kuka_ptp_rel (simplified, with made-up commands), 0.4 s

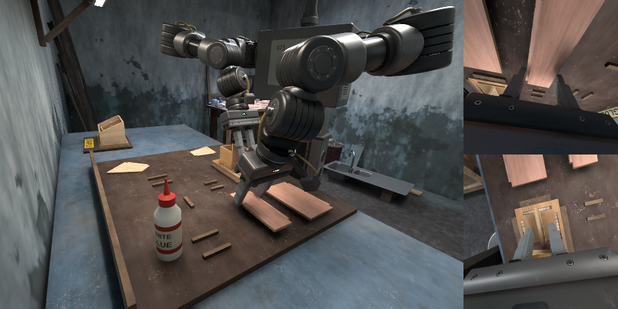R joints 93 11 -103 108 -54 -11 -69, 474 40 86, 13 41 -90, 95 -30 0, 26. L joints 87 20 -104 60 -65 28 27, 621 153 46, -12 -41 -91, 96 -30 0, 50. Torso joints 761. Base. Camera 990 380 292, -75 -57 -33, -62 78 5

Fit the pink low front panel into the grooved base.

R: PTP_REL {A1 5.26, A2 2.81, A3 5.41, A4 -0.92, A5 -3.25, A6 11.83, A7 5.34}
L: PTP_REL {A1 1.01, A2 9.94, A3 8.92, A4 19.48, A5 4.04, A6 -7.73, A7 3.86}
L: GRIP(40.5)
